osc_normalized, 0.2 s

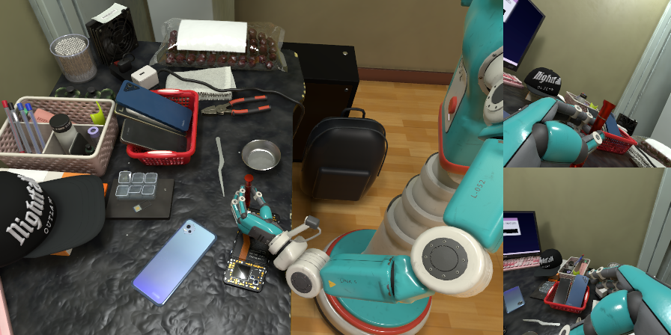R 422 -94 344, -5 79 -61, 99 10 5, 63, tips 10 -8 81, 14 69 82, 3 70 83, -8 70 80, -19 69 68. L 389 240 94, 42 -90 4, -87 -42 -26, 6, tips 12 -25 81, 13 -42 84, 2 -40 83, -9 -39 81, -14 -26 40. Camera 300 585 632, 15 -59 -80, -96 -27 2

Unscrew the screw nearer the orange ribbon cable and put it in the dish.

[0.000, 0.000, 0.000, 0.000, 0.000, 0.000, -1.00, 0.000, 0.000, 0.000, 0.000, 0.000, 0.000, 0.000, 0.000, 0.000, 0.000, 0.000, 0.000, 0.000, 0.000, 0.000, 0.000, 0.004, 0.019, 0.000, 0.000, 0.000, 1.00, 0.000, 0.000, 0.000, 0.000, 0.000, 0.000, 0.000, 0.000, 0.000, 0.000, 0.000, 0.000, 0.000, 0.000, 0.000]
